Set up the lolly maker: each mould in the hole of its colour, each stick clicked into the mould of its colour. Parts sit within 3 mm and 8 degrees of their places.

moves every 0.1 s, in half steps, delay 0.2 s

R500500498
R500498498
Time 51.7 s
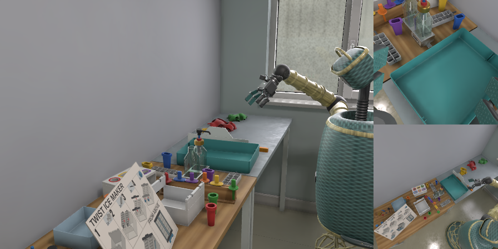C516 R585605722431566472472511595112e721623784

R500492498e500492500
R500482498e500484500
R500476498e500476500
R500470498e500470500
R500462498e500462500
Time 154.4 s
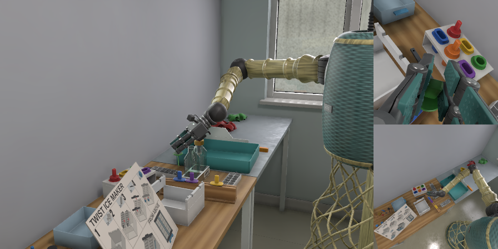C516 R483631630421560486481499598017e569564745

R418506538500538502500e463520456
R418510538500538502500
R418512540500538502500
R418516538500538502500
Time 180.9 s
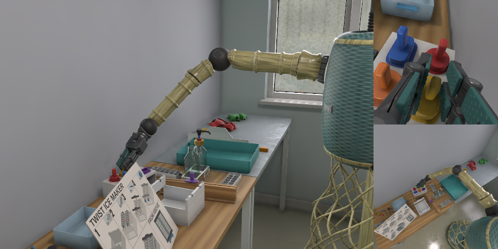C516 R426655638456557430415500553022e540545702

hold
hold
hold
hold
R500500498
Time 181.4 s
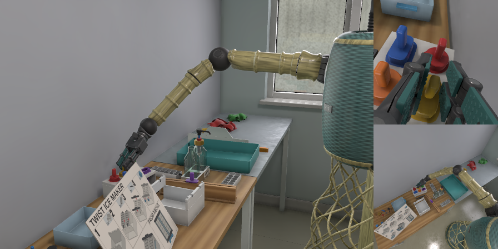C516 R426655638456557430415500553022e540545702

R500500496
hold
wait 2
R502480502
R505456505
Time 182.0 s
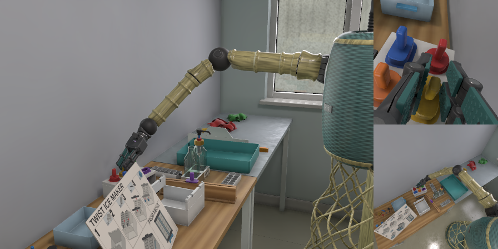C516 R426655638456557430415500553022e540545702

R507432507
R512422503500502500530
R532430494500512500500
R553448486502522498500
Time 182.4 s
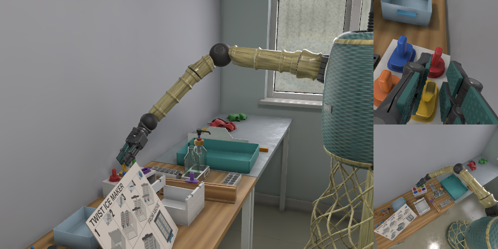C516 R427645639456556430416500554023e543535705

R566470482500528498500
R568486480500530500500
R567500484500528500500
R563500485500526500500e558606600
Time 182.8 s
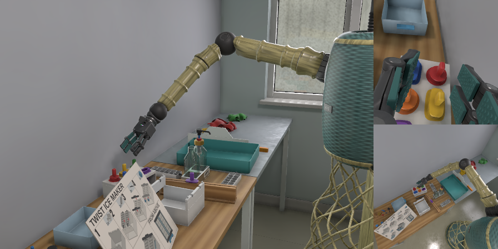C516 R439636636444557439426500567052e554531723

R561498489500526500500
R567496484500530500500e545586559
R575498483500534500500
R578498481498534502500
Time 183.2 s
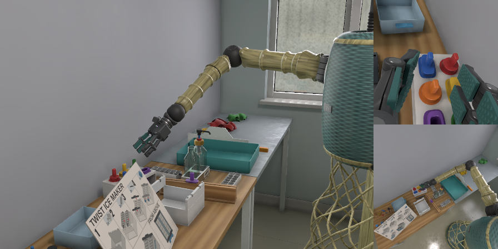C516 R452635633433558453442500581052e565552741

R580502480498536502500
R580504478500536500500
R580504476500536500500
R582506476500536500500
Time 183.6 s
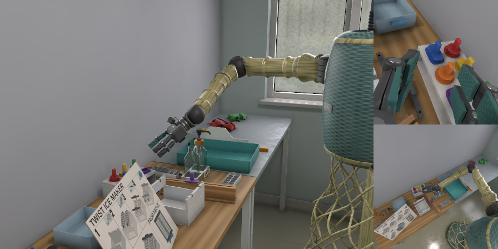C516 R470635630423557472466500594052e569563745

R582514476500536500500
R580524478502536500500
R580534478502536500500
R580544478502536498500
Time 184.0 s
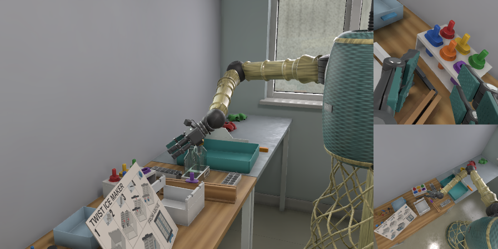C516 R487636626418556493492501600052e564569739

R578554479502536498500
R568556480502530500500
R554552484502524500500
R537542490502516498500
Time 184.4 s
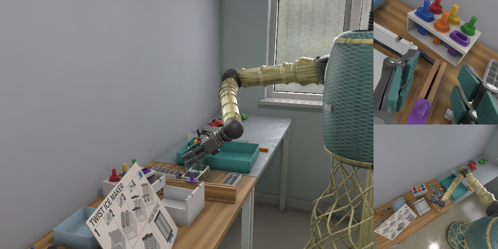C516 R504645622419557514518500598052e557580727

R523528493500510498500
R514514496500506500500
hold
hold
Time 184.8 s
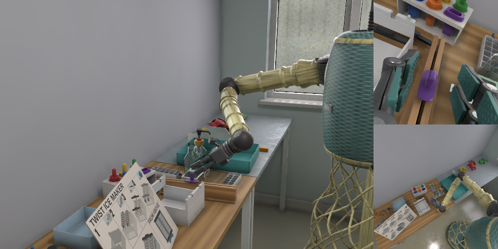C516 R511652620421557523528500596052e555586722

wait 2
R500500500
R500502502
R498502502
hold
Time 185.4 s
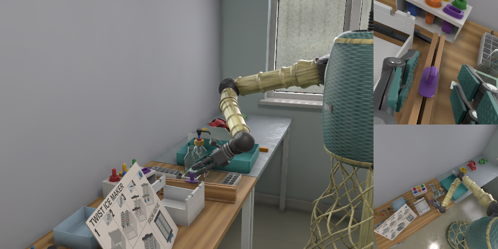C516 R511653620421557524529500596052e555586722

hold
hold
R488510501500500500474
R476520503500502500500
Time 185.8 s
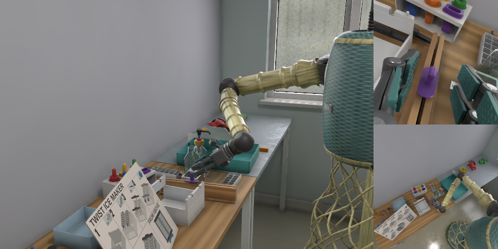C516 R511653620421557524529500596052e555586722

R470526505
R470528505
R477522507
R484516504
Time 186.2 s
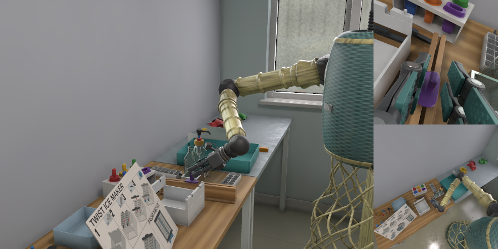C516 R505658621421557525530500595026e555587721

R492508503
hold
hold
R500498498500500500474
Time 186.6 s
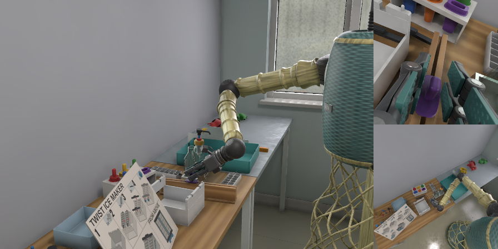C516 R503661622421557524530500596026e555587721

hold
hold
R502500500
hold
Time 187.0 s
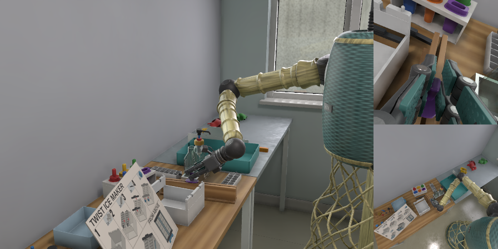C516 R503660622421557524530500596011e555587721

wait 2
R500480500
R500454500
R500426498e498468514
R498410498500498500500e500462516
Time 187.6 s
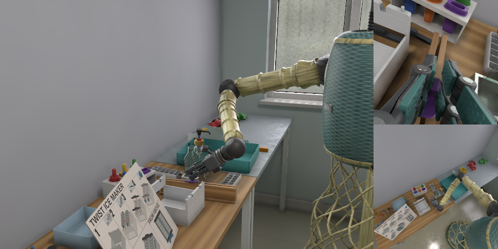C516 R503657622421557524530500596011e555585722

R490406503500494500500e505452526
R479418509502486500500e512446535
R463450514502476500500e526456549
R450478518500466500500
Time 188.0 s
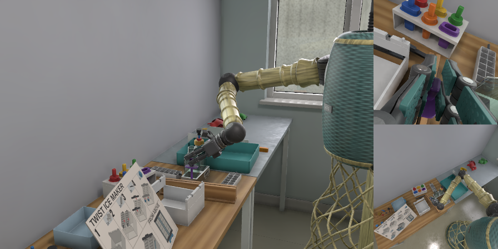C516 R502639622421557521526500597011e556575727

R446496520498462500500
R444498521498462500500
R446500520498462500500
R446502522500460500500
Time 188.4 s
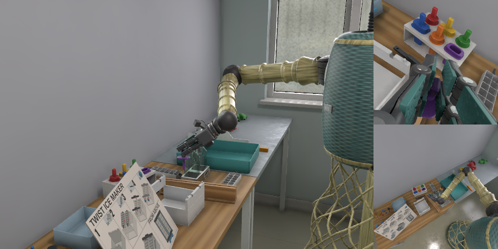C516 R491634626418557502502500600011e564568739

R446504524500460500500
R446506524498462500500
R446508522498462500500
R446508520500462500500
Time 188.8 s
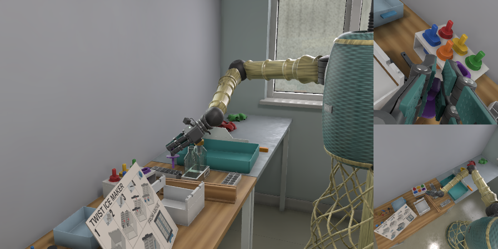C516 R479634631420557479475499597011e572563748

R446506522500462500500
R448508522500462500500
R454508520500466500500
R459506515500470498500
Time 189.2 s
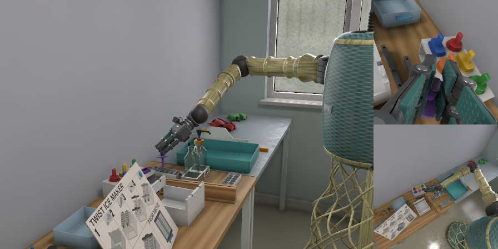C516 R467636636429557458449500586011e574556750

R461506515500472498500
R461504515500474500500
R461502515500476500500
R464502516502476500500
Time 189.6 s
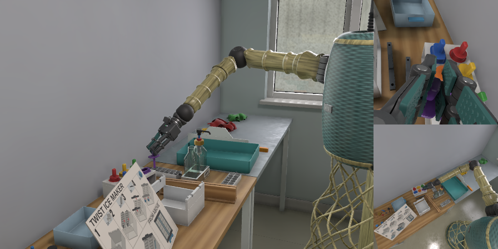C516 R458638640441556442430501572011e566540741

R464502516502476500500
R469504512502478500500
R481504508502486500500
R490500503502492500500
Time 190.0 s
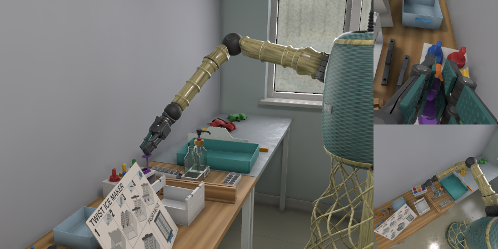C516 R450638643452556433418500558011e556527726

R496498500500496500500
hold
R502500496
hold
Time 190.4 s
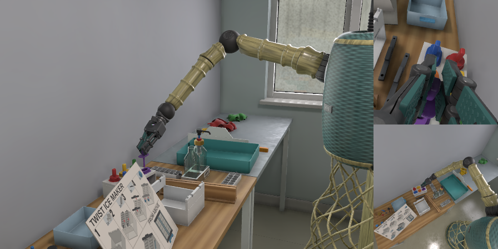C516 R448638644456557430415500553011e555526723

hold
hold
R502498500
hold
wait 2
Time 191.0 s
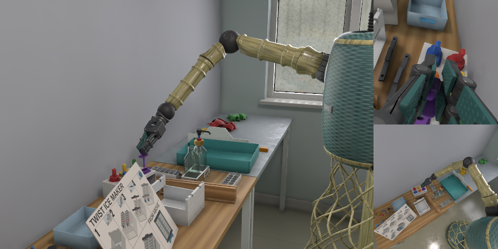C516 R448638644456557430415500553011e555526723

R500518500
R500540500
R500554500
R500558502
R500546500
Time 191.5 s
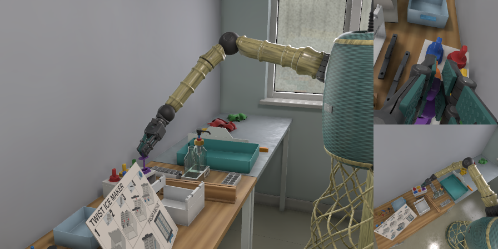C516 R448644644457557430415500553011e553532723

R502532500
R502524500
R502524500
R500524498
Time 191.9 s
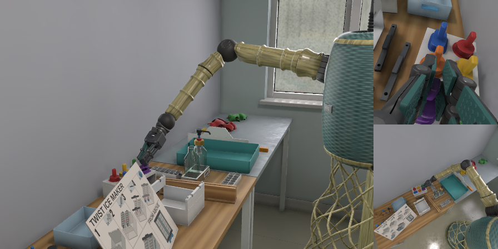C516 R448652644456557430415500553011e552538723

R500524496
R502524496
R500530498
R500528496
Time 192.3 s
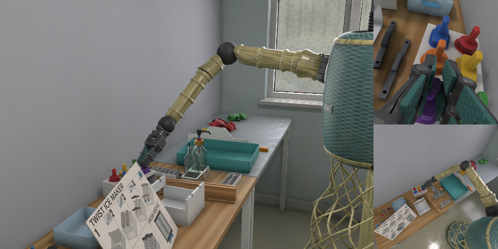C516 R448655644456556430415500553011e552541723

hold
hold
R500514498
R500502498502500498511
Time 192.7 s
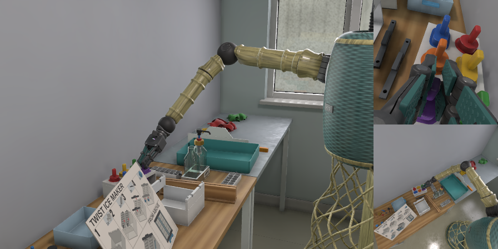C516 R448655644456556430415500553011e551541723

R500498498
R502498498500500500500
R502496502
hold
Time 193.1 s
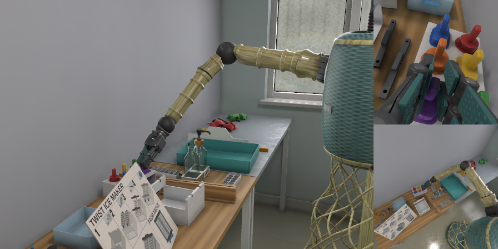C516 R448656644457557430415500553022e552540723

hold
hold
hold
hold
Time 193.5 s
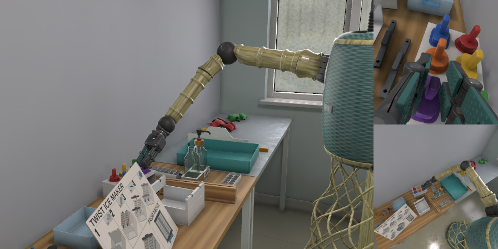C516 R448655644456557430415500553022e552540723

hold
hold
R502500496
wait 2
R500498500
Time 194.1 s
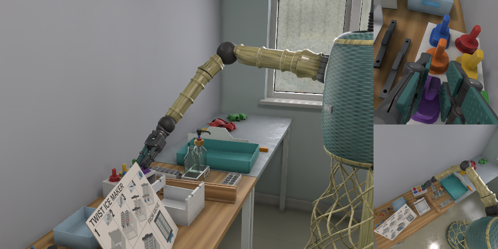C516 R448655644456557430415500553022e552540723

R500498498
R500496498
R502478500
R507456509
R514434520
R522422534500500500540
